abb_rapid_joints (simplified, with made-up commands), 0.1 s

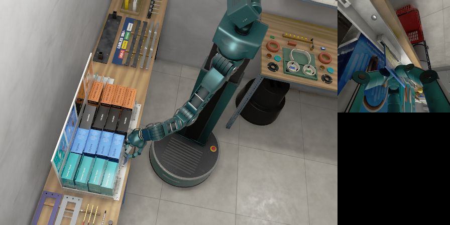R joints 21 25 96 -37 -102 -73, 549 -243 67, 52 -18 -84, 60 78 20, 0, tips 0 -6 151, 10 6 152, -7 4 152. Torso joints 694. Base. Camera 1152 6 1594, -52 -10 -85, -42 90 15
MoveAbsJ [20.6,25.4,96.4,-37.0,-101.9,-73.1], v10, fine, tool0;
g_MoveTo 0.3;
Set_thumb [0.0,-6.3,151.4];
Set_index [10.0,5.8,152.0];
Set_middle [-6.5,3.8,151.8];
Set_torso [693.6];
Set_base [0.0,0.0,0.0];

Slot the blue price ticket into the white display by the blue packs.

MoveAbsJ [21.0,25.3,95.5,-36.8,-101.0,-72.9], v40, fine, tool0;
g_MoveTo 0.0;
Set_thumb [0.0,2.9,146.4];
Set_index [-3.7,-1.9,143.6];
Set_middle [5.9,-3.9,143.5];
Set_base [0.1,0.0,0.0];
